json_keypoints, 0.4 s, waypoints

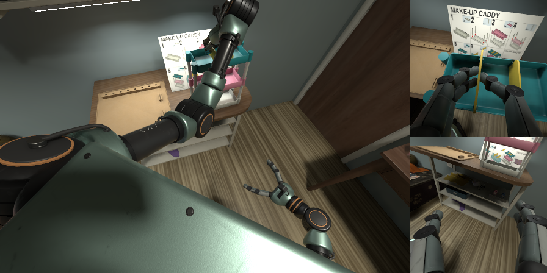R 386 -100 36, 46 82 -35, 89 -40 23, 126, tips 0 -75 146, 12 74 147, -12 74 147. L 703 280 338, 41 53 -74, 77 -64 -3, 0, tips 0 9 144, 12 -6 146, -12 -7 146. Base. Camera 115 29 677, 47 22 -86, 43 -90 0
{"right": {"points": [331.8, -198.3, 77.6, 321.5, -70.9, 19.2, 451.4, -128.9, 52.7], "thumb": [0.0, -74.9, 145.6], "index": [11.5, 73.6, 146.7], "middle": [-11.5, 73.6, 146.7]}, "left": {"points": [653.4, 215.7, 426.7, 710.8, 273.4, 337.9, 695.4, 286.2, 338.5], "thumb": [0.0, 8.7, 144.5], "index": [11.5, -5.7, 146.3], "middle": [-11.5, -6.7, 146.0]}, "base": [0.0, 0.0, 0.000]}

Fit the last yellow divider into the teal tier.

{"right": {"points": [331.9, -198.2, 77.7, 321.7, -70.9, 19.2, 451.5, -128.9, 52.6]}, "left": {"points": [653.2, 215.8, 416.7, 710.7, 273.5, 328.0, 695.3, 286.3, 328.5], "thumb": [0.0, -10.5, 133.8], "index": [11.5, 9.8, 138.8], "middle": [-11.5, 7.3, 139.0]}, "base": [0.1, 0.1, 0.000]}
